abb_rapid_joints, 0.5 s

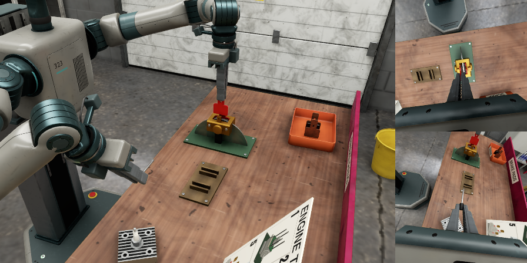R joints 62 66 -29 105 -73 96 -50, 560 -376 183, 22 53 -82, 97 -8 21, 11. L joints 105 19 -85 83 103 -101 -119, 640 54 186, 1 0 -100, 9 100 0, 3. Torso joints 629. Base. Camera 862 -876 695, -25 79 -56, 95 31 0
T_ROB_R: MoveAbsJ [61.9,66.5,-29.4,104.7,-73.1,95.7,-49.9], vmax, fine, tool0;
T_ROB_R: g_MoveTo 11.3;
T_ROB_L: MoveAbsJ [104.9,18.5,-84.9,83.0,102.5,-100.8,-118.7], vmax, fine, tool0;
T_ROB_L: g_MoveTo 3.4;
Set_torso [629.4];
Set_base [0.0,0.0,0.0];

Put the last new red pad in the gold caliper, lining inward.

T_ROB_R: MoveAbsJ [61.9,66.5,-29.4,104.8,-73.1,95.7,-49.9], vmax, fine, tool0;
T_ROB_R: g_MoveTo 0.0;
T_ROB_L: MoveAbsJ [103.9,18.8,-85.2,83.7,101.8,-100.1,-118.5], vmax, fine, tool0;
T_ROB_L: g_MoveTo 0.2;
Set_base [0.0,-0.1,0.0];
